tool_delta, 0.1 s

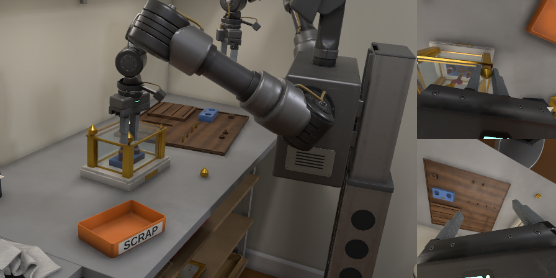R 92 340 1653, 0 100 0, 23 0 -97, 110. L -175 475 1241, -1 100 1, -53 0 -85, 25. Base. Camera 1423, 3 35 94, 100 -8 0

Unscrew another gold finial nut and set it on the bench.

R500500500 L500500484500500501494 B500500500
